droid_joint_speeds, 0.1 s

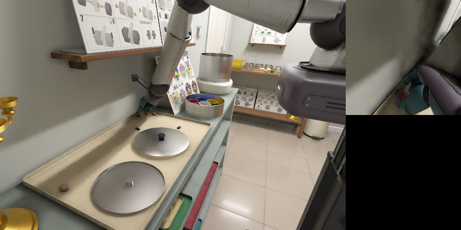R joints -12 80 -24 77 51 -14 42, 709 -102 29, 50 17 -85, 33 -94 0, 14, tips 15 26 125, 15 67 125, 6 43 75, -10 40 66, -22 39 60. Torso joints 864. Base. Camera 199 620 400, 38 -84 -40, -90 -43 4

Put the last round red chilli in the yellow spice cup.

[-0.01, 0.12, -0.01, -0.10, 0.06, 0.00, -0.01, 0.85, 0.000, 0.000, 0.000, 0.000, 0.000, 0.000, 0.000, 0.000, 0.000, 0.000, 0.000, 0.000, 0.000, 0.000, 0.000, 0.000, 0.000, 0.000, 0.00]
